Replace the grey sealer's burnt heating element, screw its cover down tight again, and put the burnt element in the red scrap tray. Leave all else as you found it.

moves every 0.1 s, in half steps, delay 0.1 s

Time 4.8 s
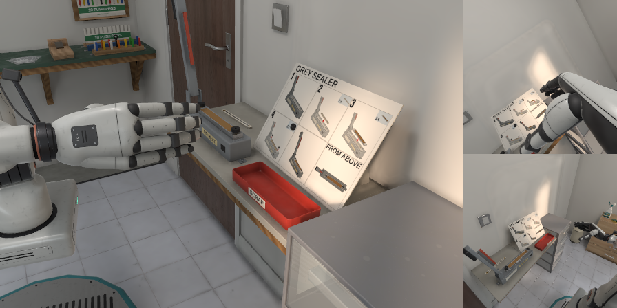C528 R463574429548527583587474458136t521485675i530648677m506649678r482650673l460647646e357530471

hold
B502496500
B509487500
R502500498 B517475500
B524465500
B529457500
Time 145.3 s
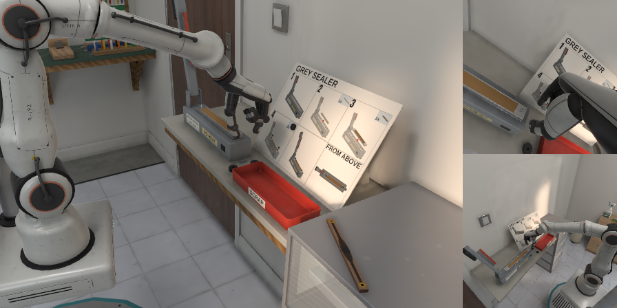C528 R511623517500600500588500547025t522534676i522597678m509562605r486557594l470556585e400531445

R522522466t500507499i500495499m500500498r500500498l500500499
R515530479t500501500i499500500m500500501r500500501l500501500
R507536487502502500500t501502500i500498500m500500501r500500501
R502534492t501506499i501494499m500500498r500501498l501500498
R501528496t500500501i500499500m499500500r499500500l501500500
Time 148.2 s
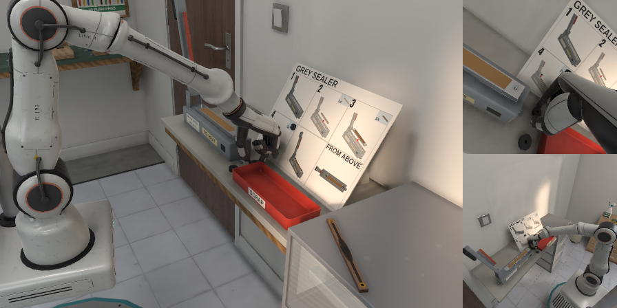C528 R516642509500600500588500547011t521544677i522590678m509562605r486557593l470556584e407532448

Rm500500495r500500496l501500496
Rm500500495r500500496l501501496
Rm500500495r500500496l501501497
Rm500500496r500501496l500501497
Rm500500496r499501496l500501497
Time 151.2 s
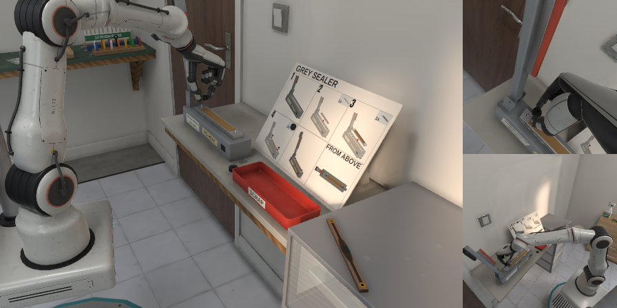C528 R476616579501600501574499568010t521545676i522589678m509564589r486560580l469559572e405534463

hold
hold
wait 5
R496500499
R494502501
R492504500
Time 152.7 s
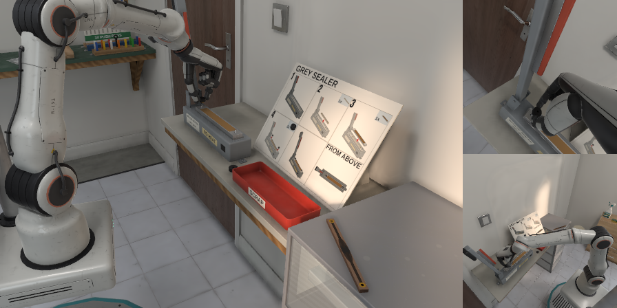C528 R474618579501600501573499568010t521545676i522589678m509564589r486560580l469559572e405534463

R498506500
R498506498
R498504498
R500504498
R500506498
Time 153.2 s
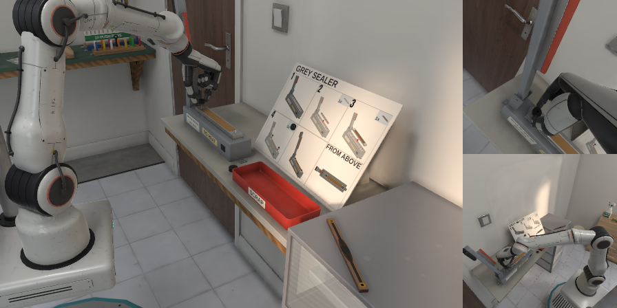C528 R473619580501600501573499568010t521545676i522589678m509564589r486560580l469559572e405534463

R498506498
R498506498
hold
hold
hold
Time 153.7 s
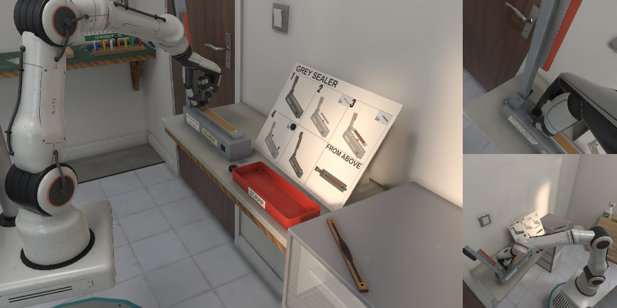C528 R473621580501600501573499568010t521545676i522589678m509564589r486560580l469559572e405534464

Rt501506499i501495499
Rt500501500i500499500
Rt500499500i500501500
Rt500498500i500501500
Rt500498500i500501500
Rt500497500i500502500
Rt500492500i499507500m500498504r500499502l500499502
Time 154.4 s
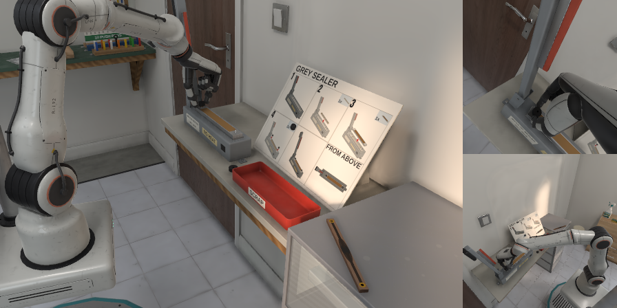C528 R473621580501600501573499568014t521543676i522592678m509564589r486560580l469559572e405534464

Rt500491500i499507500m500499506r500499505l500499505
Ri500505500m500497507r500499505l500498504
Rm500499509r500498509l501498507
Rm500501506l501499505
Rm500501506r500499506l500501504
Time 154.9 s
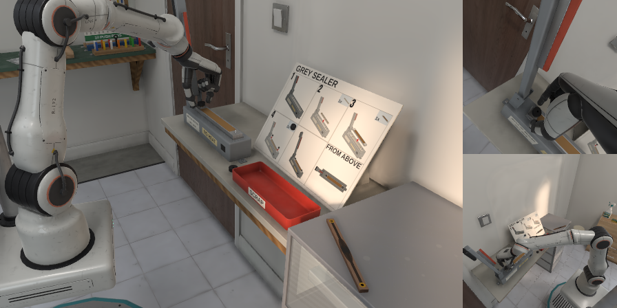C528 R473621580501600501573499568025t521534676i522600678m509561599r486557589l469556580e405534464

Rr500500503l501500502
Rm499500503r500500502l501500502
Rm499500502
Rm500500502r500500501l500499502
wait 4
R473498492
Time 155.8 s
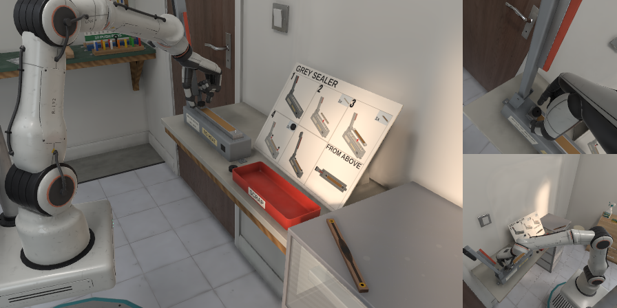C528 R473621580501600501573499568026t521534676i522600678m509561605r486557594l469555585e405534464

R453496488
R476496487
R512498482i500495499
R522500472i500492498
R523500470i500491498
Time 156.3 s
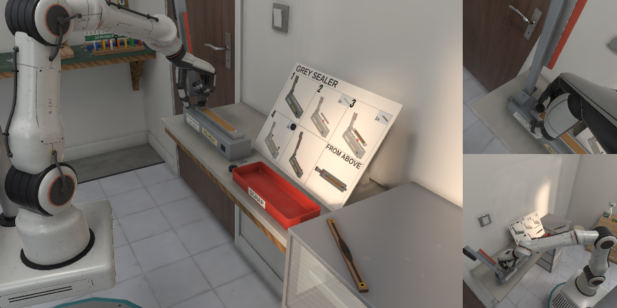C528 R469621578501600502573498568029t521534676i522606679m509562605r486557594l469555585e403533461

R541498507i500489498
R558498545i500489499
R531502546i500498500
R492500527i500502501
R477496524t504505500i500503501
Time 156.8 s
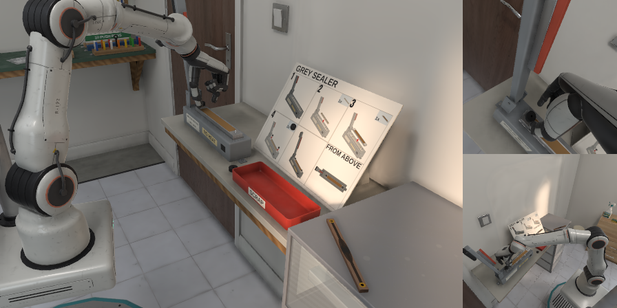C528 R479621581500600500573500568028t518529677i521596677m509561605r486557594l469555585e408536467

R478498524t507506500
R473500484t508509500i500501500
R466500440500500500500t506510499
R479496434t501503500
R501496455t498499500
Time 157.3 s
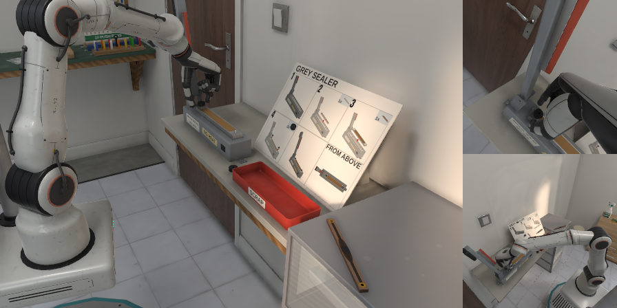C528 R471621579501600501573499568024t524535677i522599678m509562606r486557594l469555585e404534463

R503500466i500494499
R493500468t498498500i500492499
R479500473i500492499
R469500483i501491499
R462498498i501492499
